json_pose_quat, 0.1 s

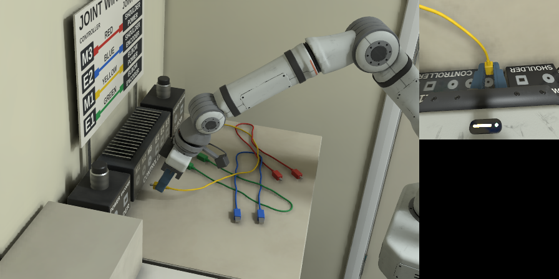R 669 353 53, 41 9 -91, -22 97 0, 15. Camera 103 1393 868, 35 -79 -50, -90 -43 6
{"arm": {"position": [0.669, 0.353, 0.053], "rotation": [0.214, -0.110, 0.970, 0.024], "gripper": 0.015}}

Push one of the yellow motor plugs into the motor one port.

{"arm": {"position": [0.674, 0.352, 0.053], "gripper": 0.000}}
